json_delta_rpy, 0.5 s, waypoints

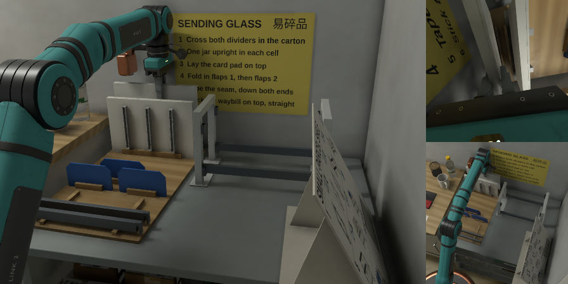R 869 354 191, 2 1 -100, -91 -42 -2, 16. Base. Camera 33 -552 509, 71 60 -36, 64 -77 -2

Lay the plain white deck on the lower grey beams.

{"arm": {"position": {"x": -36.3, "y": -29.5, "z": 169.9}, "rotation": {"roll": 7.1, "pitch": -10.0, "yaw": -7.6}, "grip": 0.00}, "base": {"forward": -0.2, "left": 0.1, "turn_left": 0.0}}
